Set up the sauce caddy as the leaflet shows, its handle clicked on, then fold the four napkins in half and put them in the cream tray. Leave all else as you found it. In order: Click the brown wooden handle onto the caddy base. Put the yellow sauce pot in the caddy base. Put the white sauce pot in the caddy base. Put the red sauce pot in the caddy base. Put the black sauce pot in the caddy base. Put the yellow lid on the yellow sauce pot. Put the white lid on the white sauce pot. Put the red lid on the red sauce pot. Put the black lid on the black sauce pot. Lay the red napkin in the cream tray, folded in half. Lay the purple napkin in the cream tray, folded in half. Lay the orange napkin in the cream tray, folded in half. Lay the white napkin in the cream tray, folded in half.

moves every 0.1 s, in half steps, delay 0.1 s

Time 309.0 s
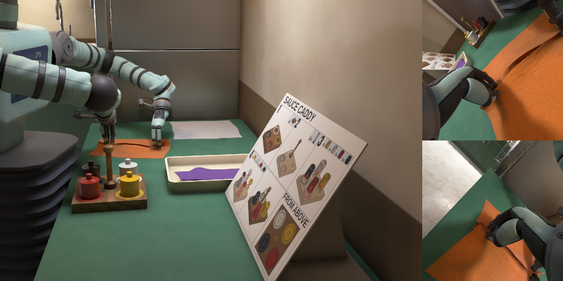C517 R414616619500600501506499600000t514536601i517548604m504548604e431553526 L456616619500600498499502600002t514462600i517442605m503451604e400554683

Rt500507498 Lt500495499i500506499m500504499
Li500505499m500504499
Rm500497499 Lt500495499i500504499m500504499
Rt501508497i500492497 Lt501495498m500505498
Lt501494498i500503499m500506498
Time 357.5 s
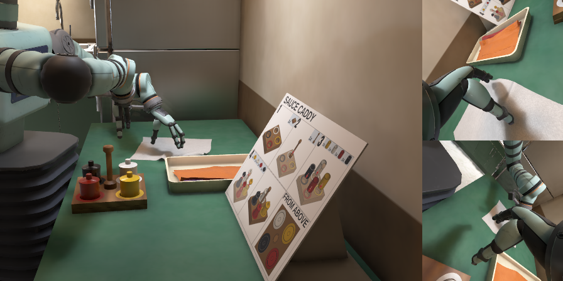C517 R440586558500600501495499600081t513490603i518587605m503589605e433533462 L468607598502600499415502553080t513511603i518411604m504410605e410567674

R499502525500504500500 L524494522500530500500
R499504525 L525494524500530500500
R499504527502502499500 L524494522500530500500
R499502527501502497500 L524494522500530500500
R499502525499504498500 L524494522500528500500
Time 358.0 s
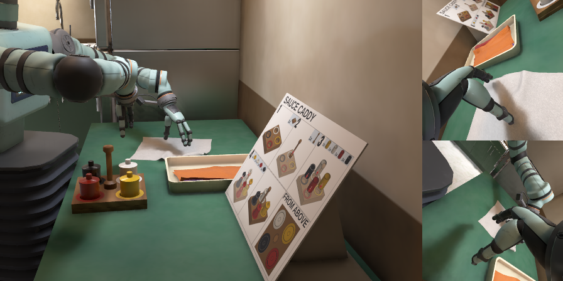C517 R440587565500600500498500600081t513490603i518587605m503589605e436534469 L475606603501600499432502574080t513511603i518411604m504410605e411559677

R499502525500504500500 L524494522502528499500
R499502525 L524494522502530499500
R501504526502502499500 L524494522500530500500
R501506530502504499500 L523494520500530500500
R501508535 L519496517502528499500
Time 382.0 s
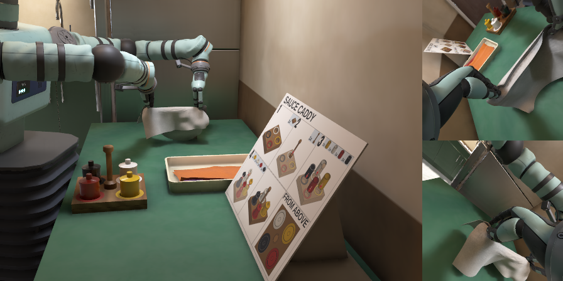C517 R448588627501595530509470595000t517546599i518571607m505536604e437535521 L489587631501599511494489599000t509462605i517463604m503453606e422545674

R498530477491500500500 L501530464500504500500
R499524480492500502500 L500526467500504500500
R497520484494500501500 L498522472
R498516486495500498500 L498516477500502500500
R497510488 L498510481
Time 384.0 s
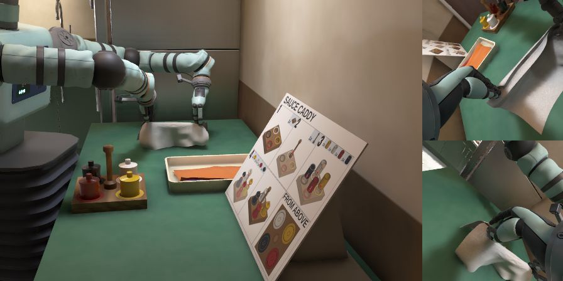C517 R448597621501597523510477597000t517546599i518571607m505536604e438538519 L490596622501599511498489599000t509462605i517463604m503453606e426551670

R496500495 L498500496
R497504493499500498500 L498504492
R498506487 L498506487
R499510483 L499510483500502500500
R497514479498500501500 L499514479
R495518476 L498518477500502500500
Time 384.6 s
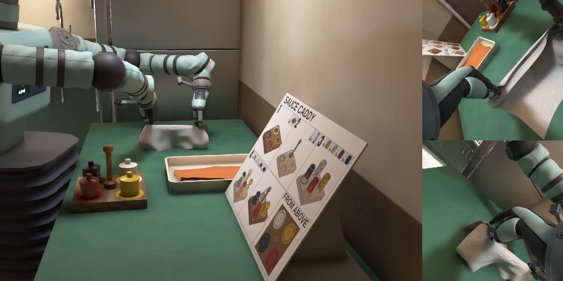C517 R449599618501598522510478597000t517546599i518571607m505536604e438539516 L490599619500599511499489599000t509462605i517463604m503453606e427554668

R497520475498500501500 L497520475
R498520472497500499500 L499522474500502500500
R498522472496500500500 L498522472500504500500
R496522473496500500500 L498522472
R496520473496500500500 L499520474497502499500
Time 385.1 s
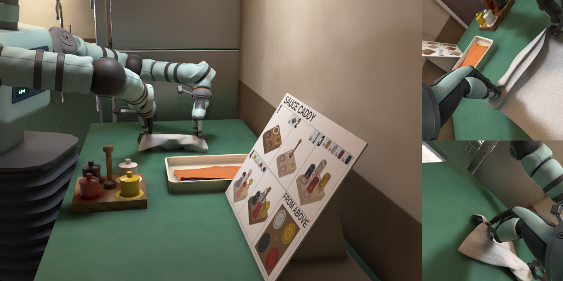C517 R449607611501598519510481598000t517546599i518571607m505536604e439542511 L490607611500599511502489599000t509462605i517463604m503453606e429559664

R497518475496500500500 L498520477
R497516479496500500500 L499516479
R497512484 L498512481
R496508487 L498508487500502500500
R498504490498500501500 L498504492
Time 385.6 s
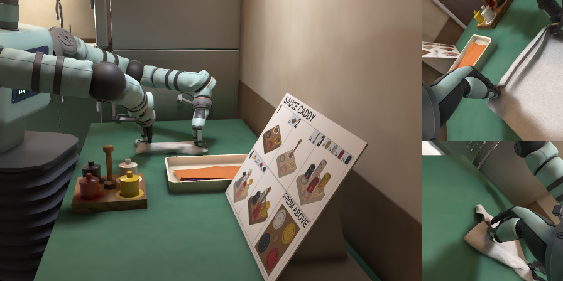C517 R449612606501599516510484598000t517546599i518571607m505536604e439544508 L490612606500600510503490599000t509462605i517463604m503453606e430562661

R497500495 L497500495
hold
hold
hold
Lt502503500i500496501m500496499
Li499496501
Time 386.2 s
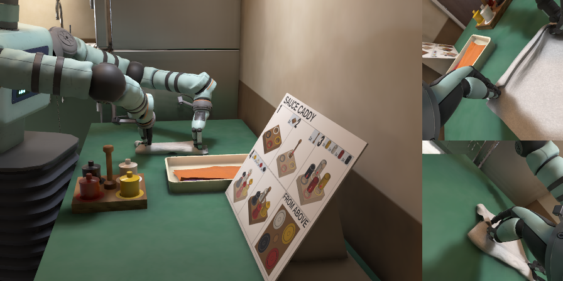C517 R449612605500599515510485598000t517546599i518571607m505536604e439544508 L490612606500600509504491599000t509462605i517462604m503452606e431563661

Li499496501m500494501
Lt503503500i499491503m500491503
Lt503503500m500491503
Li500491503m500492502
Lt500504500i500491502m500493501
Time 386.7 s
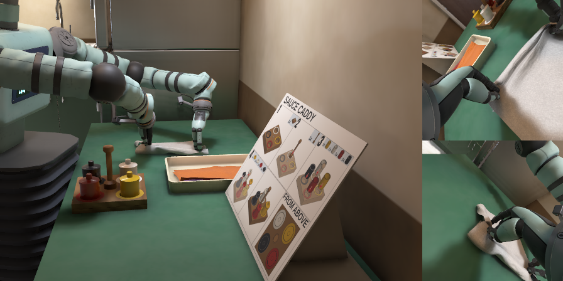C517 R449612605500599515510485598000t517547599i518571607m505536604e439544508 L490612606500600509504491599009t511466604i516450607m503440609e431563661

Lt499505500i500492501m500493500
Li500494501m500494500
Lt500503500i500494501m500493500
Lm500493500
Li500494501m500493500
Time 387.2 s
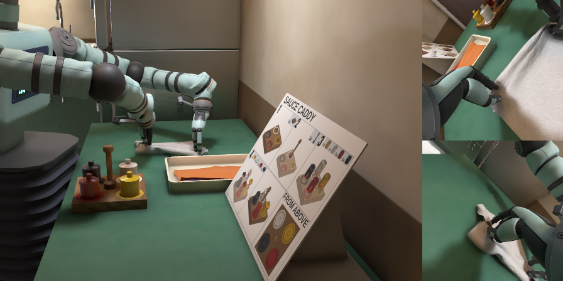C517 R449612605500599515510485598000t517547599i518571607m505536603e439544508 L490612606500600509504491599022t511471604i516443608m503430609e431563661

Li500494500m500493499
L498492501i501494500m500493499
L498486505i501491500m500493499
L496480511499498498500i501491500m500493499
L493476519497496499500i500491500m500493499
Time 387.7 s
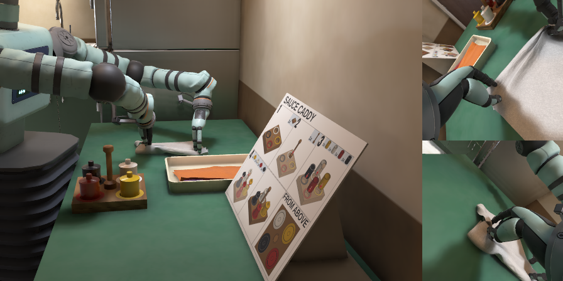C517 R449612605500599516510485598000t517547599i518571607m504535603e439544508 L490610607501600509503491600032t511471604i517433609m503420608e430561662

L489480532498492501500i500491499m500493499
L484486545496486500500i500493499m500493498
L481494558493482499500i500494499m500494498
L479498563493480499500i500494499
L479500563494478501500i500494499
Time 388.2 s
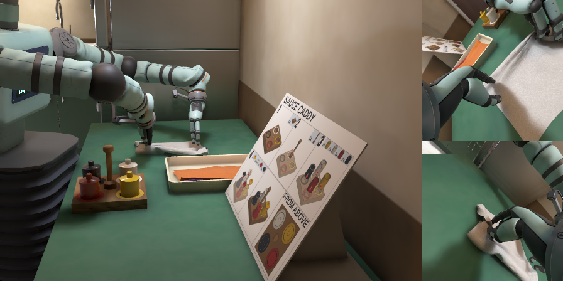C517 R449612605500599516510485598000t517547599i518571607m504535603e439544508 L486608621500600504489496599041t511471604i517424608m503411605e420558672

L479504559494480501500i500494499
L484510550496484500500i500494498
L489516536497488499500i500494498
L493520523
R496498497 L495518513
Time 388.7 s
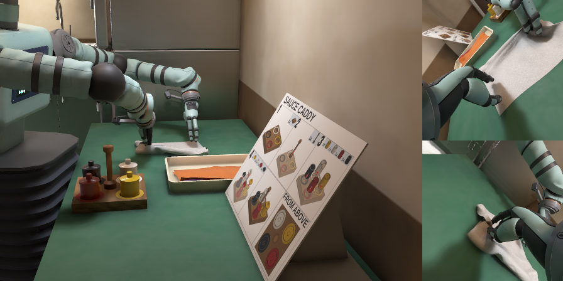C517 R449612605500599516510485598000t517547599i518571607m504535603e439544508 L483612633500600500476500597044t511471604i517418606m503410605e411558677

L496512506t500499500
Li501495499
hold
Li501495498
Li500496499
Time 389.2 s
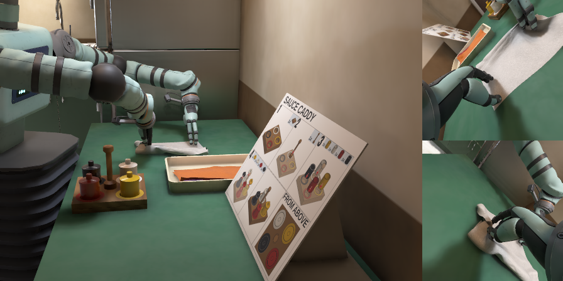C517 R449612605500599515510485598000t517547599i518571607m504535603e439544508 L483614634500600500476500597046t511470604i518414605m503410605e411559677

L498498496
L498500496497500499500i500501500
L498502496i499500500
L498504496i499500500
L498502496i500501500
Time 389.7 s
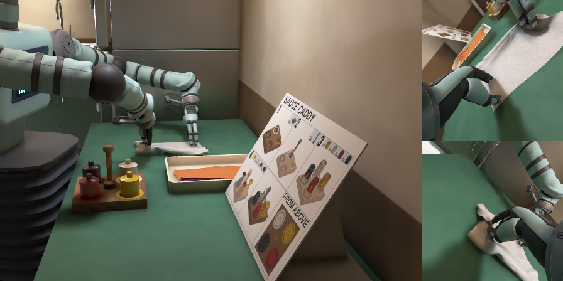C517 R449612605500599515510485598000t517547599i518571607m504535603e439544508 L483615634500600499476501597047t511470604i517411604m503410605e411560677

L498502496i501500500
hold
Lt500501499i500501500
Lt501503500i500501500
Lt502504500
Lt503502500i500502501
Lt501500500i500505501m500509501
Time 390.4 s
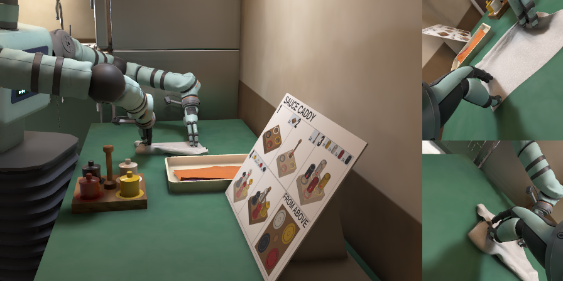C517 R449612605500599516510485598000t517547599i518571607m504535603e439544508 L483615633500600499476501597048t511473604i518413605m503410605e411560677

Lt501497500i501509502
Lt502494499i501509502m500509501
Lt500496499i501509501m500509500
Lt500498500i500509501m500509500
Li500509500m500509500
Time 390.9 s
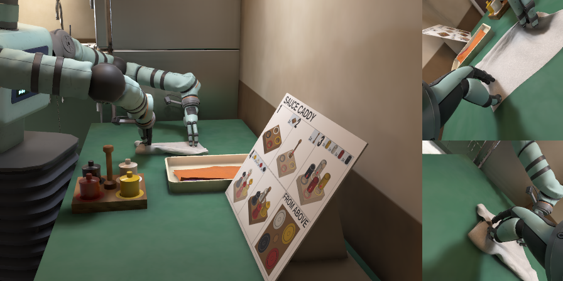C517 R449612605500599516510485598000t517547599i518571607m504535603e439544508 L483615633501600499476502597036t512469603i519423607m503418605e411560677

L496500502500500500500i499509500m500508500
Li499509500m500507500
Li499509500m500507500
Li500509500m500506501
Lt500502501i500509500m500506501
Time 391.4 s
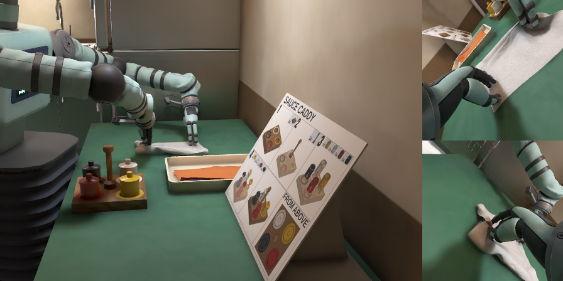C517 R449612605500599516510485598000t517547599i518571607m504535603e439544508 L483615633501600498476502597028t511469604i518428607m503429606e411561677

Lm500506500
Li500509499m500507499
Li499508499
Lm500506500
Li499507499m500506500
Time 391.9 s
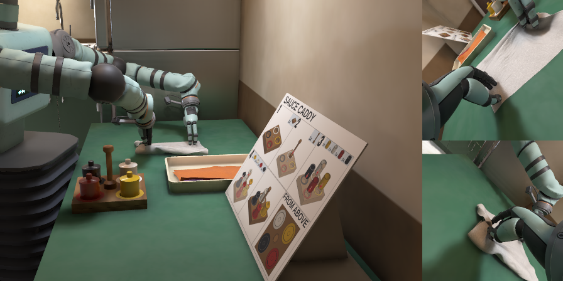C517 R449612605500599516510485598000t517547599i518571607m504535603e439544508 L483615633501600498476502597020t511470604i518437606m503437605e411561677

Li500506499m500506500
Lm500506499
hold
hold
L498502501
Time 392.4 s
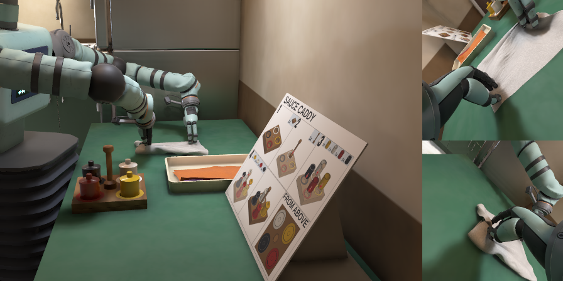C517 R449612605500599516510485598000t517547599i518571607m504535603e439544508 L483615633501600498476502597014t511469604i518443605m503441605e411560677

hold
Lt499503500
Lt499502500
R500496504
R501496511
R503498516
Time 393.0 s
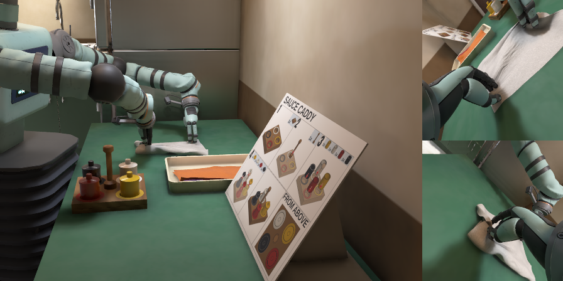C517 R449612606500599516510485598000t516547599i518571607m504535603e439544510 L483615633501600498476502597014t511470604i518443605m503442605e411561677

R505498520t498501500
R504496518
R502496514
hold
hold
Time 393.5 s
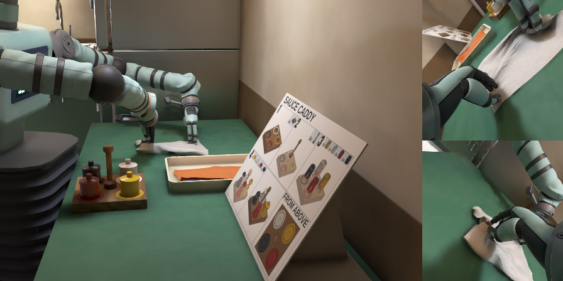C517 R450612611500599515510485598000t516548599i518571607m504534603e438546514 L483615633501600498476502597014t511470604i518443605m503442605e411561677

hold
hold
R497498499
R498498501
hold
hold
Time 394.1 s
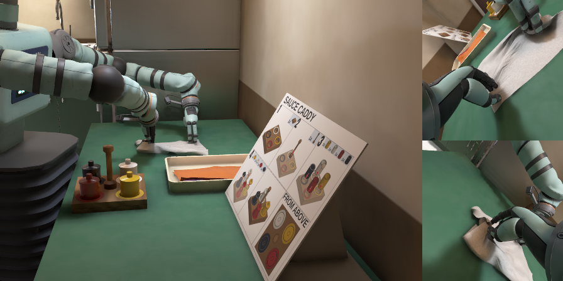C517 R450612611500599516510485598000t516548599i518571607m504534603e438546514 L483615633501600498476502597014t511470604i518443605m503442605e411561677

Li500501500
Li501505500m500505501
Li500508498m500508497
Li500508498m500508497
Li499508497m500508496
Lt499502501i500508497m501508496
Lt499504501i500508496m501507496
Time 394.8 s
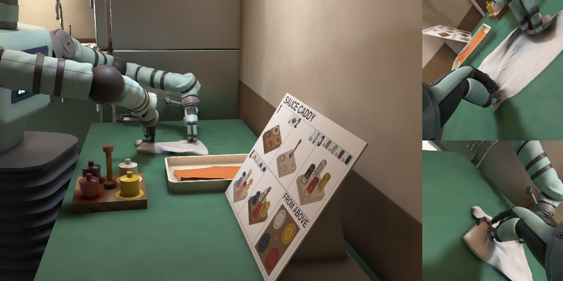C517 R450612611500599515510485598000t516548599i518571607m504534603e438546514 L483615633501600498476502597002t511469604i518456602m504453601e411561677

Lt500505502i499508497m501507497
Lt500507502i499507497m500506497
R499498498 Lt500507502i499506497m500506497
Lt500508502i500506497m500506497
hold
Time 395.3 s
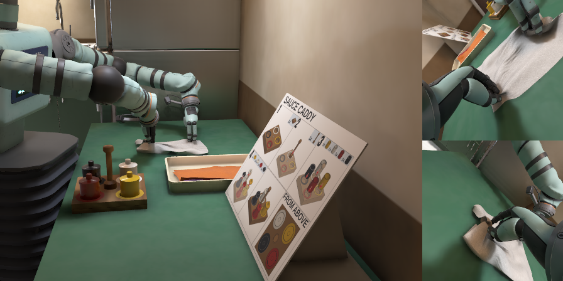C517 R451612611500599516510485598000t516548599i518571607m504534603e438546514 L483615633501600498476502597000t511471605i517461599m504461597e411560677

Lt501508501
Lt502507501
hold
Lt503505501
Lt503504500
Lt503503500
Lt504502500
Lt504500501
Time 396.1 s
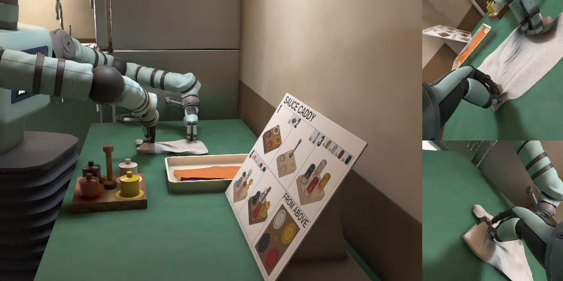C517 R451612611500599516510485598000t516548599i518571607m504534603e438546514 L483615633501600498476502597000t511473604i518464598m504464596e411561677

Lt503496501
Lt502496501
hold
Lt503495500
Lt504492499
Lt505489498
Lt506486496
Lt506484494
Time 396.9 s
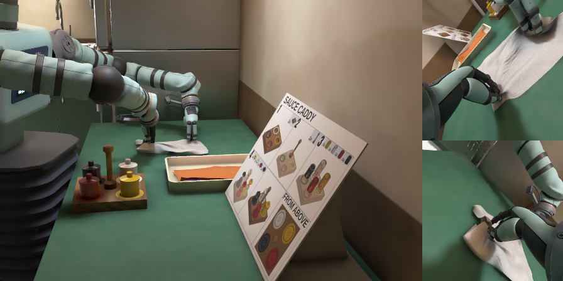C517 R451612611500599515510485598000t516548599i518571607m504534603e438546514 L483615633501600499476502597000t512469605i518461600m504463596e411560677

hold
Lt506484494
Lt505485494
Lt505484494
Lt503486495
Lt502488496
L496500497t503485495
L496498497t501491497
L496496497t500493498
L496494497t500494498
L498488496
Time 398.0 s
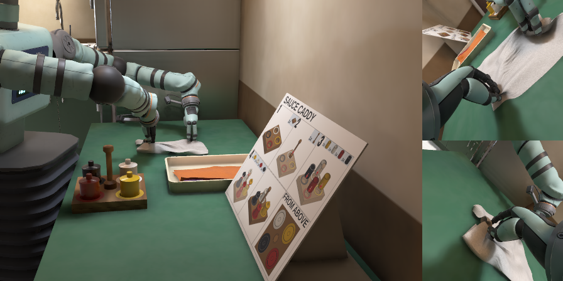C517 R451612611500599515510485598000t516548599i518571607m504534603e438546514 L483615633501600498476502597000t511470605i518462599m504463596e411560677

L498484496
L496484497
L496482497
L498482496
L498482496
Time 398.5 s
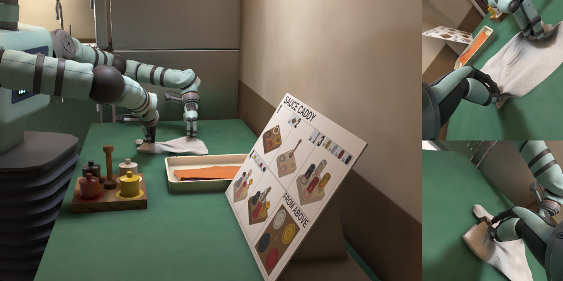C517 R451612611500599515510485598000t516548599i518571607m504534603e438546514 L483611633501600498476502597000t511470605i518462599m504463596e411558677

L498484496
L498488496
hold
hold
L497496499
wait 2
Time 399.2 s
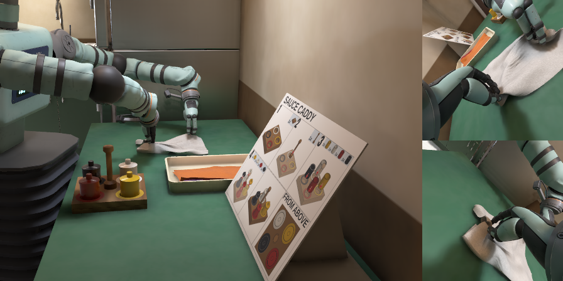C517 R451612611500599515510485598000t516548599i518571607m504534603e438546514 L483609632501600498476502597000t511470605i518462599m504463596e411557678

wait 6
Rt498489504i500508499m500504501
Ri500509499
hold
Rt497490503i500505500m500505502
Rt496490502i500503499m500506502
Rt496490502i500504499
